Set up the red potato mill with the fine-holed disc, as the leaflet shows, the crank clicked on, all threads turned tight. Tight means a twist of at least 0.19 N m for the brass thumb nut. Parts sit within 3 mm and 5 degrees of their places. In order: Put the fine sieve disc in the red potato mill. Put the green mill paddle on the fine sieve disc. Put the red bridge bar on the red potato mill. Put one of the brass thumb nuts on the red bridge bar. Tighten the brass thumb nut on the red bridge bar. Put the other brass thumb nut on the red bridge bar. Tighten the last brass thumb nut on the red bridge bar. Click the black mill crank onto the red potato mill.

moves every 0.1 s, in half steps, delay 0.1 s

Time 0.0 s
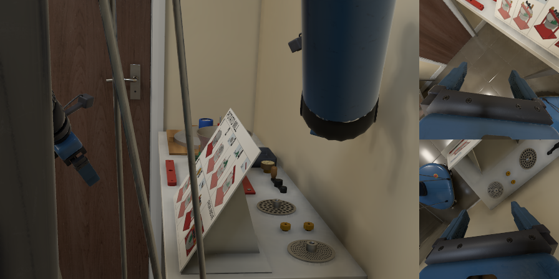C514 R558550498491598519535485592094e544523415 L432584520519574564565539435094e438545404

hold
L516496497497506494500
L540492495494514489500
L567488487493522483500
L593484474492530477500
L607480463491534475500
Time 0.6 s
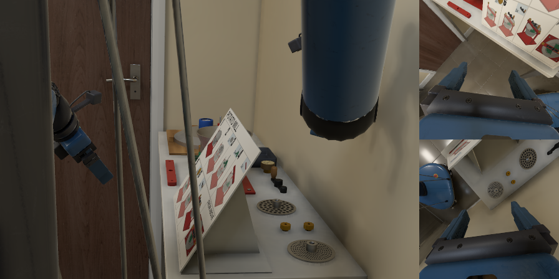C514 R558550498491598519535485592094e544523415 L443582518535574557560529425094e438545406

L610478457489534476500
L609480451489534476500
L606482449487534476500
L597484451486530480500
L582484458487526484500
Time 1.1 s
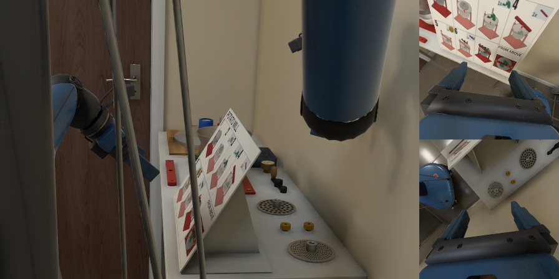C514 R558550498491598519535485592094e544523415 L473577505565568534538510408094e437546406

L561488470490520488500
L543492480492514491500
L524494485495510495500
L509498492
hold
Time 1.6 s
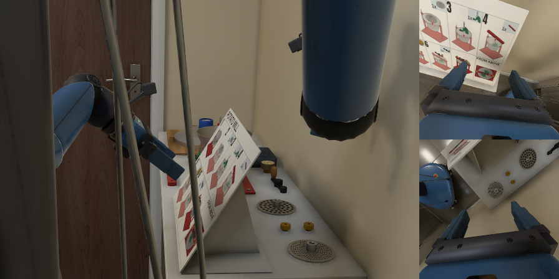C514 R558550498491598519535485592094e544523415 L486575499574565519524500403094e436546409

hold
hold
B502501505
B508504517
L500500502 B516507534
B523511548
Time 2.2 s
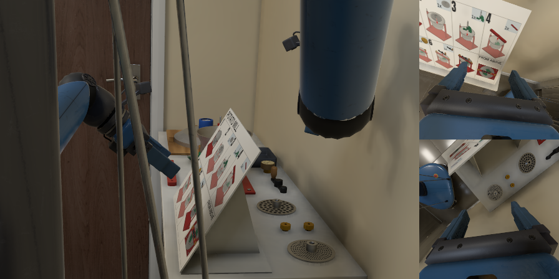C514 R554549502490598519532485593094e543523418 L481574501573564521528500404094e435546409

R497504510 L497504510 B527513557
B529515561
B528514560
B524512554
B518509542
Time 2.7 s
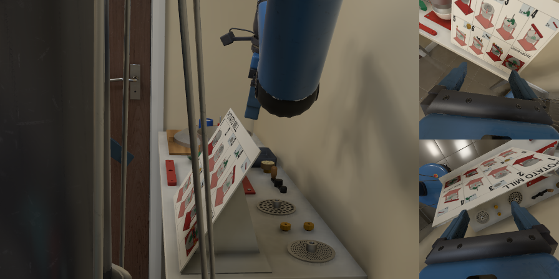C514 R522551536486598516511486598094e532523448 L452575518567565536548500412094e428546417

B512506527
B505502511
hold
hold
hold
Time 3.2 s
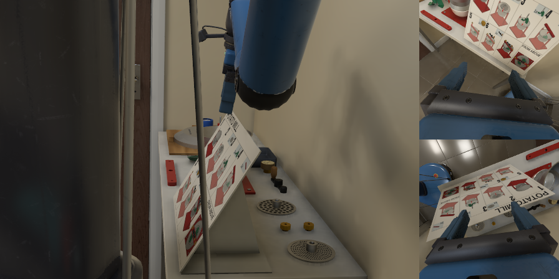C514 R511550542485598515504485599094e525523460 L442575520565564541554500416094e424546419

hold
hold
R521506497498506500488
R548510488498514502462
R573522480498524502500
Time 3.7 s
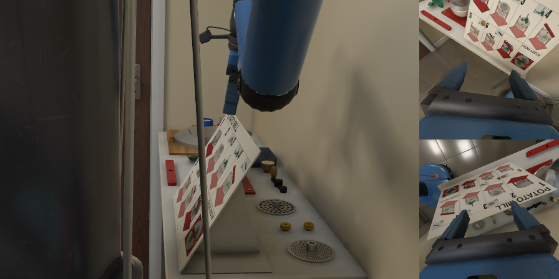C514 R514551542486598515507486599094e526524459 L442575520565564541554500416094e424546419

R589536472498532502460
R591550468495538503500
R585562469495540503500
R573574470497542504500
R563582468497542506460
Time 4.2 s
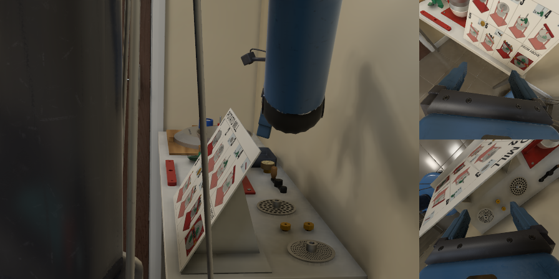C514 R538564534488598516540490591083e534530451 L443574520564564541554500416094e424546419

R555588467497542506471
R551592467499542504500
R545596466499542504500
R541596467499540506500
R539596469499540506500
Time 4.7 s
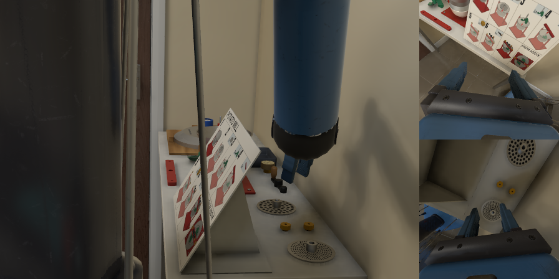C514 R552590525489598519573495568047e538537438 L443574520564564541554500416094e424546419

R536592473499538506500
R532582474499534504500
R527568480501528504500
R518548484502520502500
R514530488500514502500
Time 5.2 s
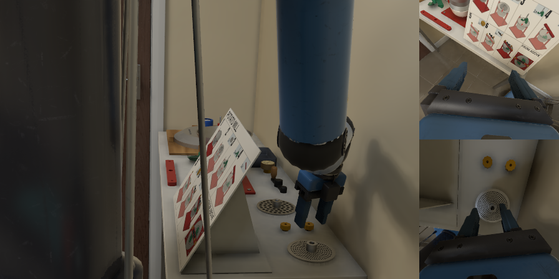C514 R561612518490597522591500542047e540539432 L443575520564564541554500416094e424546419

R507516493
hold
R500500500
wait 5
R500498498
hold
hold
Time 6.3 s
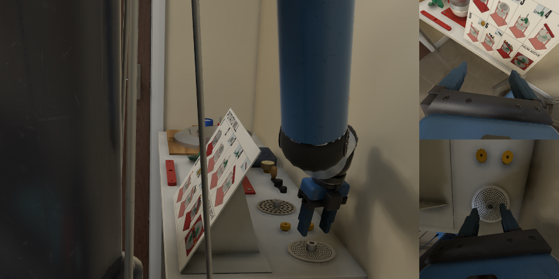C514 R562615517491597522593500538047e540539431 L443575520564564541554500416094e424546419

hold
R499516506500502500500
R498530512
R500534512
R501530506
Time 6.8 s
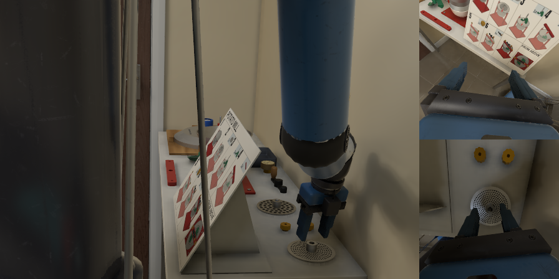C514 R562619519491597522593500537047e541539433 L443575520564564541554500416094e424546419

R500528500
R500524500
R500512500
hold
R498500498
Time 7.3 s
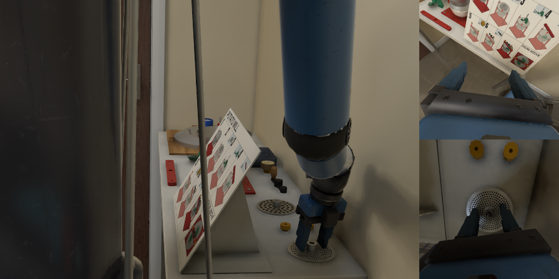C514 R562625519491597522593500537047e542537437 L443575520564564541554500416094e424546419

R498500498500500500460
R500500500500500500460
R500500500502500500460
R500500500502500500462
hold
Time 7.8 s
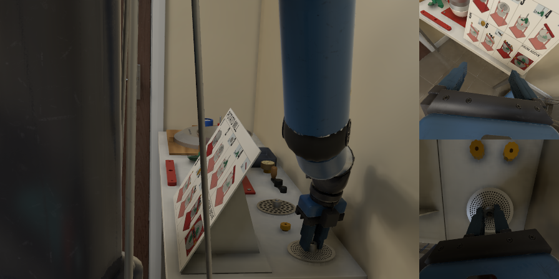C514 R562626519491597523593500537022e542537437 L443575520564564541554500416094e424546419

hold
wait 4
R500476498
R497450492
R488432472500494500500
R473424446498488500500
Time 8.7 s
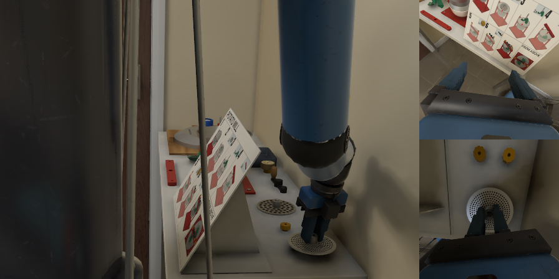C514 R562618518491597523593500537022e541539433 L443575520564564541554500416094e424546419

R461422428498484500500
R455426419500484500500
R449430416500482500500
R444432420500482500500
R440434421500482502500
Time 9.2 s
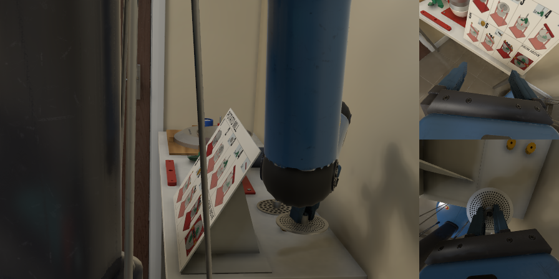C514 R550598497488597521586499551022e533545411 L443575520565564541554500416094e424546419

R436436421500482502500
R434438422500484502500
R434440424498484502500
R441448431498484500500
R451456443500486500500
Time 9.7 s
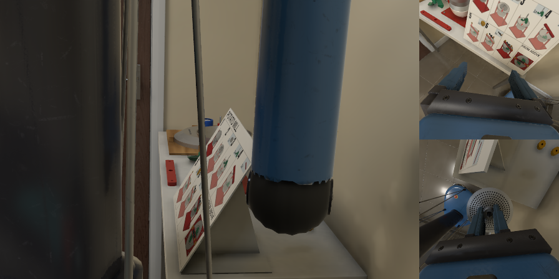C514 R533581476485597519577499563022e527545391 L443575520565564541554500416094e424546419

R463468459500490502500
R476478472500494502500
R488490486
hold
R498498500
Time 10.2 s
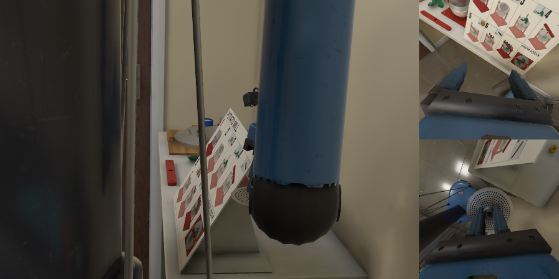C514 R526574467483597518573500568022e527544382 L443575520565564541554500416094e424546419

hold
hold
B499504498
B500512494
B501521489
B501530485
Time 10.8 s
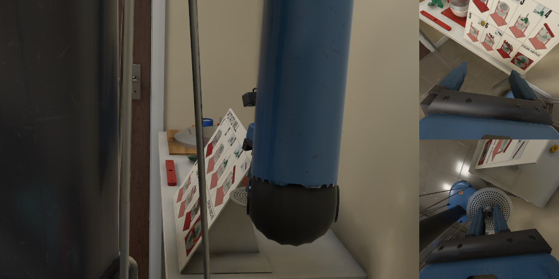C514 R525574467483597518574500568022e524544381 L442574521565565541553500415094e423546420

B501537481
B502543478
R496498502 B503547476
B503551474
B503553472
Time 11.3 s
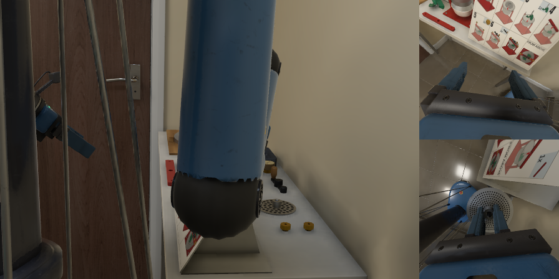C514 R509574469485597520579500562022e503544383 L431574528568564536547500412094e405546429

B503554472
B503554472
B502552473
B502549475
B502544478
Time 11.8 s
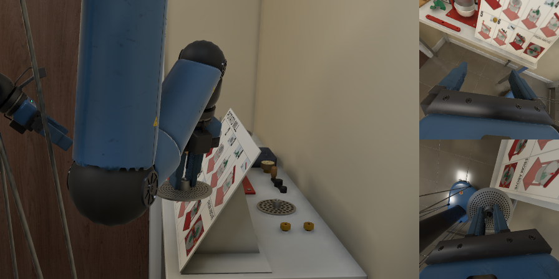C514 R489574473487597521585500553022e474544389 L417575541571564528537500407094e380546445

B502538480
B502532483
B501524487
B501516492
B500507496
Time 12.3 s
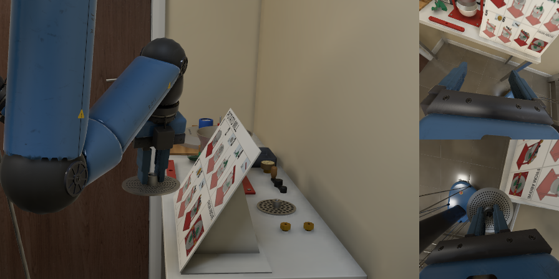C514 R475574478489597522588500547022e454544394 L409575550573564523530500405094e365546457

B501504498
B505507498
B510514495
B514521492
B519528490
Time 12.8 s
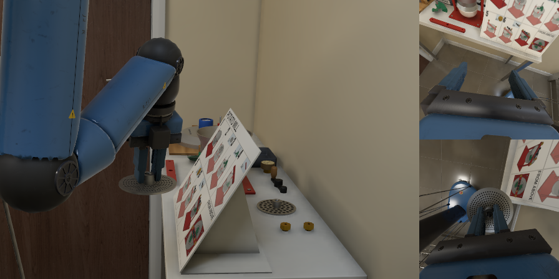C514 R474574479489597523589500546022e451544398 L409574553573564522529501404094e363546462

B523534488
B527539485
B530543483
B533547482
B535549481
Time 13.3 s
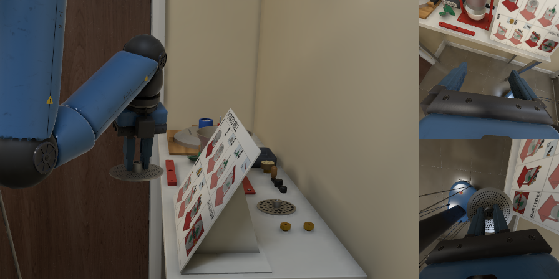C514 R465574498490597523591500541022e439544416 L404574574574564518524500403094e354546485

B537552480
B539555479
B540557479
B540557479
B540556479
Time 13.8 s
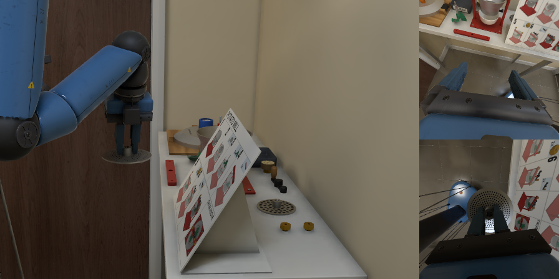C514 R456574525492597523594500534022e423544446 L400574606576564512516500401094e344546521

B539554479
B538552479
B536550480
B533547482
B530543484
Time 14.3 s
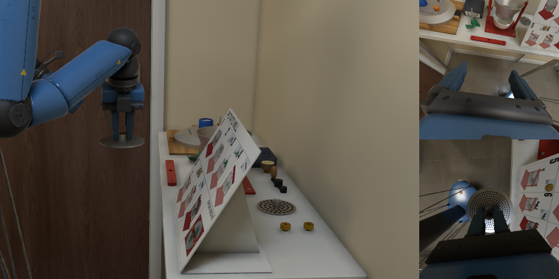C514 R448574554494597524597500526022e409544477 L400575639576564506508500400094e336546558

B527538486
B523534487
B519528489
B515521492
B510515495
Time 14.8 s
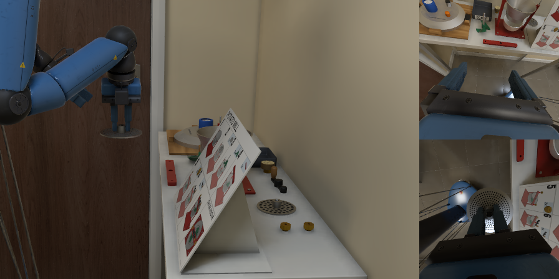C514 R444574574495597524598500521022e401544499 L400575662577564502503500400094e333546584

B505508497
B502503498
B503500499
B507501498
B511502496
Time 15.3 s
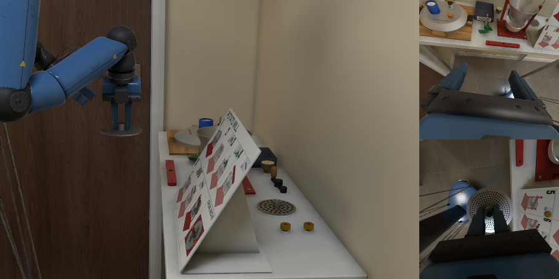C514 R444574578496597524598500520022e400544504 L401574666577564501501500400094e332546590

B515504494
B519505493
B522505492
B525505490
B528505489
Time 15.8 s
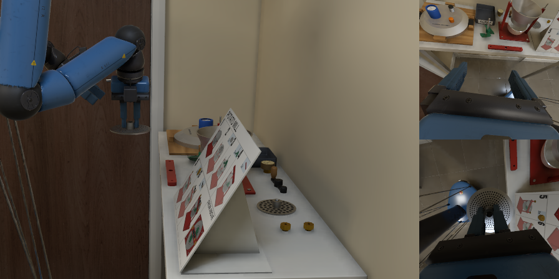C514 R449574583496597524598500517022e404544511 L409575673577564499499500400094e338546598

B531506488
B533506487
B535507486
B537507485
B539508485
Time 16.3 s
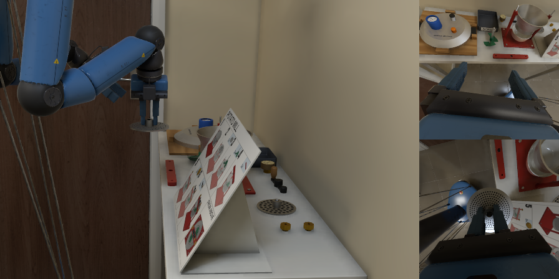C514 R461574593497597525599500513022e412544523 L425574685576564496494500400094e351546614

B541508485
B541508484
B541508483
B542508483
B542508484
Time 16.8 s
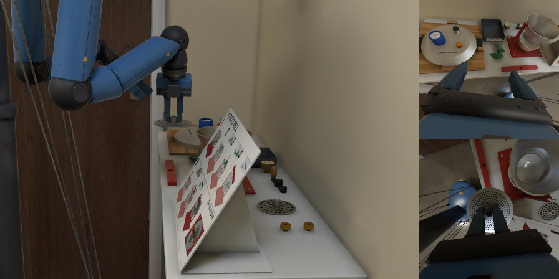C514 R477574606499597525600500506022e423544539 L446575700576564491488500401094e368546633

B541508484
B540508485
B539507485
B538507485
B536507486
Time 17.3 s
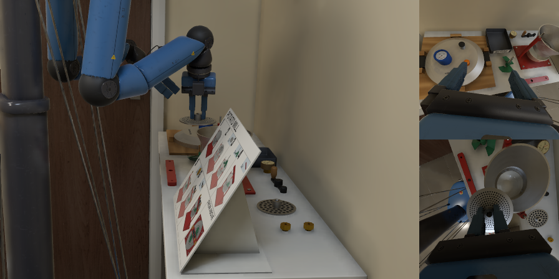C514 R494574618500597525600500500022e436544554 L469575713575564486482500402094e387546651

B533507487
B530506488
B527505489
B525505491
B521504492
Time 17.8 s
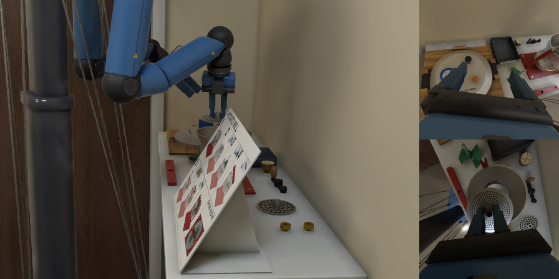C514 R508574627501597525600500495022e447544566 L488575723574564483477500403094e402546665

B518504493
B514503494
B511502496
B506501498
hold
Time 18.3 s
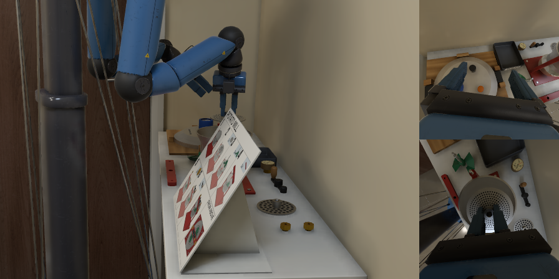C514 R515575631502597524600500493022e453544571 L497575728574564481475500403094e411546672

hold
R490522498
R486548499
R486564501
R490568503
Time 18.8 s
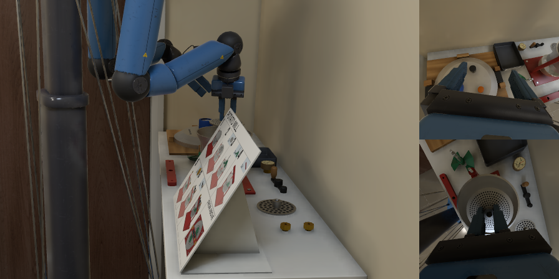C514 R514580631502597525600500493022e451543570 L497574727574564481475500403094e411546672

R494566502
R499562498
R499550498
R499538498
R499528498
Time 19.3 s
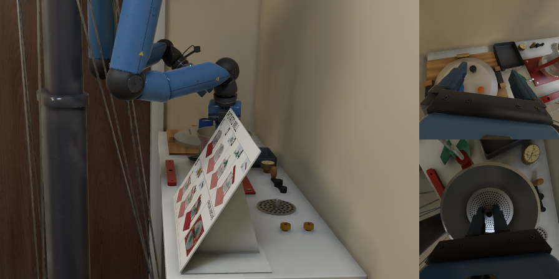C514 R512597631502597525600500493022e448542567 L498575728574564481475500403094e411546672

R500522500
R500512500
hold
hold
hold
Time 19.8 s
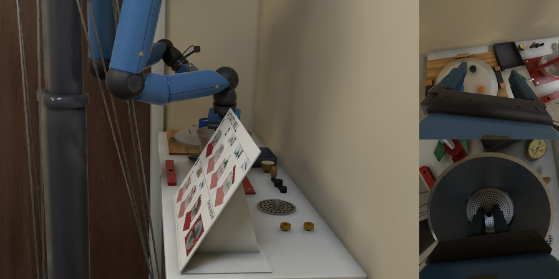C514 R512603631502597525600500493022e448542567 L497575728574564481475500403094e411546672

hold
R501498502
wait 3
R500500500500500500525
hold
hold
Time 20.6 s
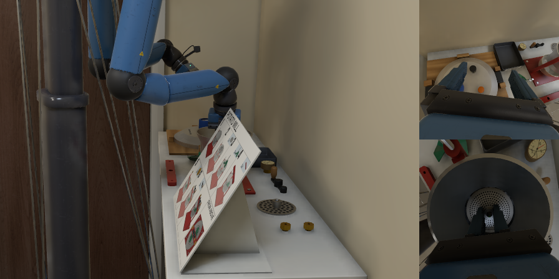C514 R512603631502597525600500493022e448542567 L497575728574564481475500403094e411546672

hold
hold
hold
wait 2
R500478500 L498510478500504500477
R502452499 L496524454500508500460
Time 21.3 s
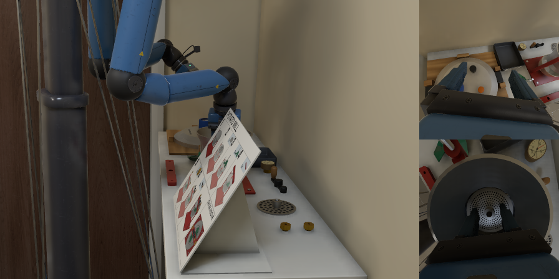C514 R512603631502597525600500493047e448542567 L497575728574564481475500403094e411546672

R515434493506506501500 L497538430500514503460
R531420485511512501500 L495546411498518504460
R551414477517516499500 L493552403497520503465
R562414472522520498500 L489554401497522503500
R568414470522522498500 L483552403498520501500
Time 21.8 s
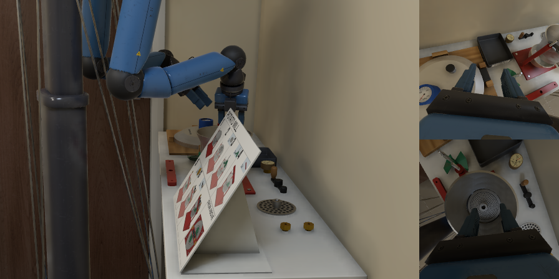C514 R519584628505595532599500485047e448543572 L496585708569566470462498408050e404545665

R570414466523522497500 L480552406499518498500
R569414461526524494500 L481546420500514497500
R567414458528526493500 L482538434502510496500
R564414455530526489500 L488526453502508496500
R562416452529526484500 L492518471
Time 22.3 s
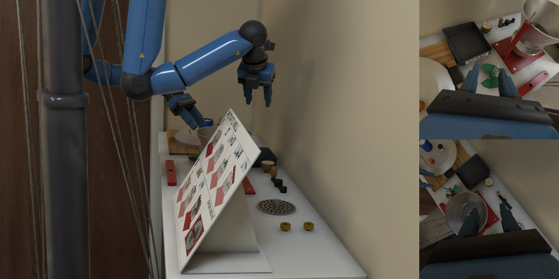C514 R538560618518584552593503463047e456545582 L492599684565565460448499415044e393542659

R553426454524524483500 L496508485500502500500
R545438460522522482500 L499502493
R533456471515516487500
R522470479511510491500
R511484491506506495500
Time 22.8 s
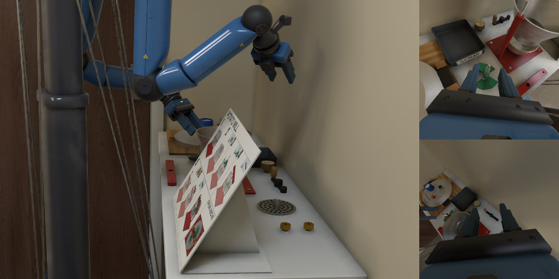C514 R551541607540567563584500445047e462546584 L491601680564565459446500416044e390541659

hold
R500500500
hold
L503504500
L512518495500500497500
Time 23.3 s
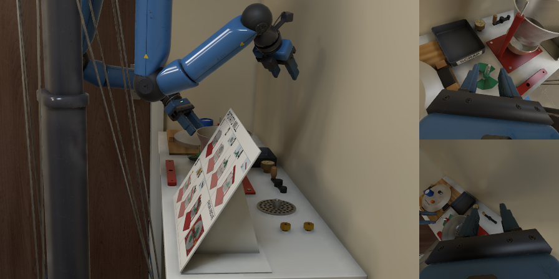C514 R553539605544564563582500443047e462546584 L491601680564565459446500416044e390541659

L520530489
L521534488
L520530489
L517526489
L514522491
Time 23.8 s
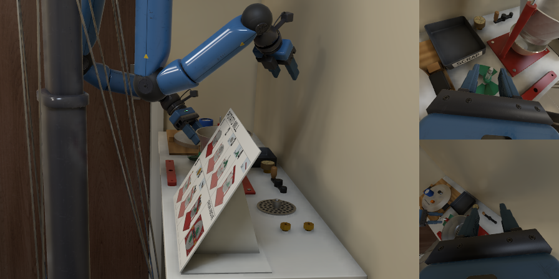C514 R553539605544564563582500443047e462546584 L496609677565564459446500416044e393543664

L507512496
L502502499
hold
L500500500500500500460
L500500500500500500460
L500500500500500500460
hold
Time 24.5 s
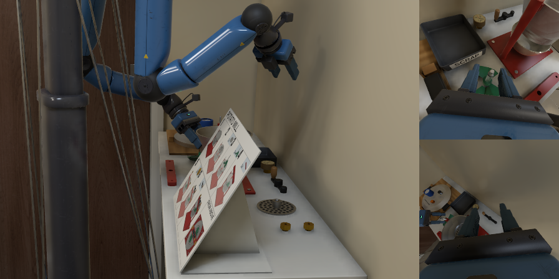C514 R553539605544564563582500443047e462546584 L497612676565564459446500416043e394543665

L500498500500500500463
hold
hold
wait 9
L500474500
L497444497
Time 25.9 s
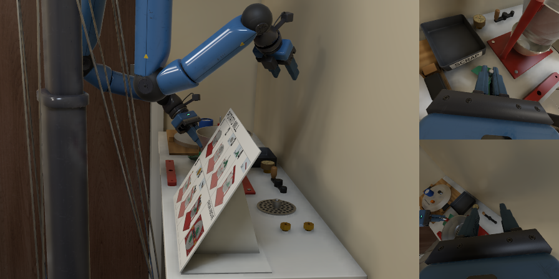C514 R553539605544564563582500443047e462546584 L497611676565564459446500416011e394543665

L487416485500502500500
L479398471500504500500
L474392459500504503500
L474392449
L479396437497504503500
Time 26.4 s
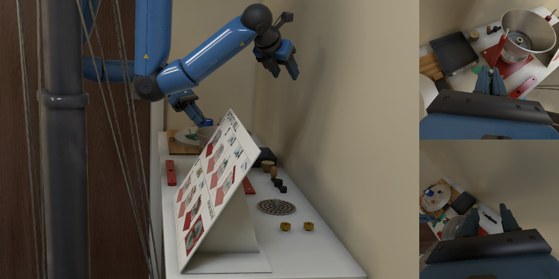C514 R553539605544564563582500443047e462546584 L494588671563565458445500417011e384540662

L490404425
L510422414496504501500
L531444405496506501500
L555472403497506500500
L572496408499504498500
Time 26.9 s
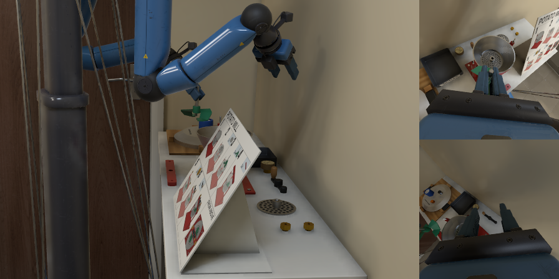C514 R553539605544564563582500443047e462546584 L494565649561565455442498419011e379539675

L577510424499504496500
L571516442
L554514461502502496500
L536510478
L519506492502500499500
